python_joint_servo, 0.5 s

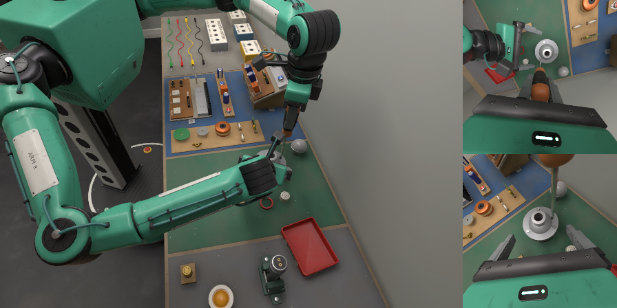R joints 69 41 -68 85 108 -67 -54, 671 -132 894, 2 70 -72, 100 -3 0, 110. L joints 106 -8 -97 43 108 -95 -128, 703 -101 1059, -1 -2 -100, -2 100 -2, 29. Torso joints 561. Base. Camera 709 -579 1497, -19 59 -78, 95 32 0
right.servo_j([1.204, 0.712, -1.191, 1.475, 1.884, -1.171, -0.939])
right.gripper.move(0.110)
left.servo_j([1.850, -0.134, -1.687, 0.748, 1.887, -1.654, -2.236])
left.gripper.move(0.029)
torso.move(0.561)
base.move(0.000, 0.000, 0.000)

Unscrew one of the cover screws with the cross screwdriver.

right.servo_j([1.204, 0.712, -1.191, 1.476, 1.884, -1.171, -0.938])
left.servo_j([1.820, -0.164, -1.714, 0.710, 1.863, -1.645, -2.391])
left.gripper.move(0.000)
